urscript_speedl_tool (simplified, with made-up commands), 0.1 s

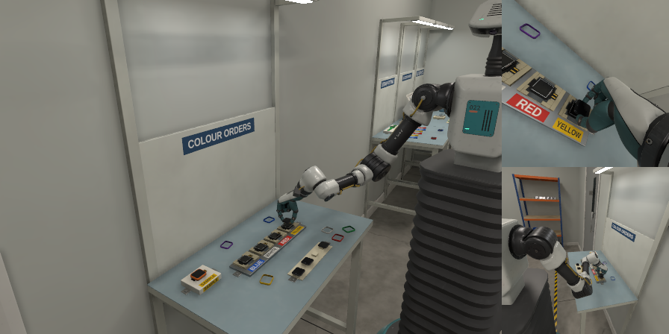R 126 644 1206, 1 100 0, -82 0 57, 17, tips 15 26 124, 15 70 125, 6 45 63, -10 42 56, -22 42 51. Base. Camera 694, -1 33 95, 100 4 0

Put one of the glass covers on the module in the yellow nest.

speedl(in_tool([0.000, 0.000, 0.000, 0.00, 0.00, 0.00]), a=5)
rq_move(252)
set_thumb([0.000, 0.000, 0.000])
set_index([0.000, 0.000, 0.000])
set_middle([0.000, 0.000, 0.000])
set_ring([0.000, 0.000, 0.000])
set_little([0.000, 0.000, 0.000])
set_base([0.000, 0.000, 0.00])
